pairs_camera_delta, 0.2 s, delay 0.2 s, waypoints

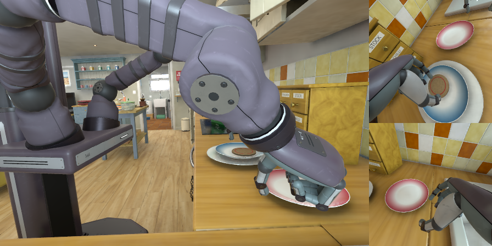R 177 115 320, 13 79 60, 98 -1 -21, 38, tips 15 5 139, 15 80 141, 7 35 80, -9 33 70, -22 32 63. L 189 50 627, -5 97 22, -85 -16 50, 29, tips 14 -10 140, 15 -74 141, 7 -35 80, -9 -32 70, -22 -32 63. Camera 231, -4 -98 -17

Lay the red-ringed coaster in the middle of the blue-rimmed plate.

R: position x=-1 y=+0 z=+0 grip=+1 thumb thumb_x=+0 thumb_y=+0 thumb_z=+0 index index_x=+0 index_y=+0 index_z=+0 middle middle_x=+0 middle_y=+0 middle_z=+0 ring ring_x=+0 ring_y=+0 ring_z=-1 little little_x=+0 little_y=+0 little_z=+0 | L: position x=+28 y=+12 z=-10 rotation rx=+3.8 ry=-1.2 rz=+6.7 grip=+1 thumb thumb_x=+0 thumb_y=+0 thumb_z=+0 index index_x=+0 index_y=+0 index_z=+0 middle middle_x=+0 middle_y=+0 middle_z=+0 ring ring_x=+0 ring_y=+0 ring_z=+0 little little_x=+0 little_y=+0 little_z=-1
